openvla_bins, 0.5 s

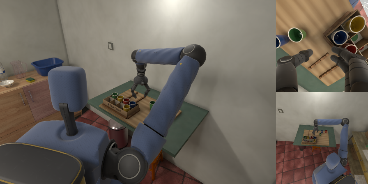R 18 25 1305, -3 87 50, -100 2 -9, 57, tips 0 -41 177, 15 39 178, -15 39 178. Camera 803, 2 -87 -49

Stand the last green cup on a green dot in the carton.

200 145 108 128 128 128 96 128 128 128 128 128 128 128 128 128
